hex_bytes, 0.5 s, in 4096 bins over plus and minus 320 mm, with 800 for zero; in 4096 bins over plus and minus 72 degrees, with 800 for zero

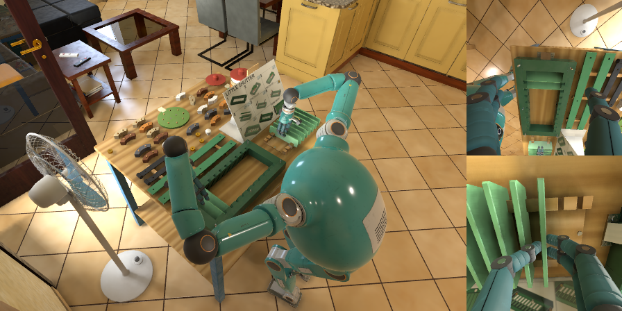R 263 1065 1127, -1 100 0, -65 -1 -76, 3, tips 0 -11 145, 12 10 146, -12 9 147. L -160 878 636, 7 99 7, -76 1 66, 126, tips 0 75 145, 12 -74 147, -12 -74 147. Base. Camera 1122, 0 74 67, 100 0 0

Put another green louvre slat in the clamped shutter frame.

8018027BC800800800FFF8008467CB8007C77DF8007C47DC800800800800800800000800800800800800800800800800800800800
